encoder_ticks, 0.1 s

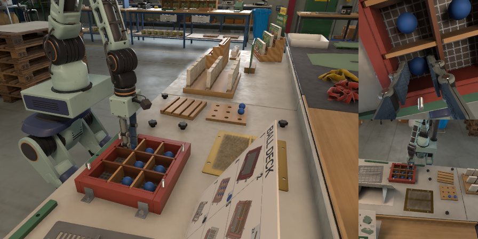R joints 17 22 -4 136 4 22 -25, 334 -117 40, 0 0 -100, 0 -100 0, 32. Torso joints 338. Base. Camera 714 -733 500, -28 84 -46, 95 32 0
2246,2299,2002,3600,2096,2296,1760,32,338,0,0,2048

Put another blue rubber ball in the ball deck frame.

2246,2294,2001,3600,2095,2301,1760,43,338,0,0,2048
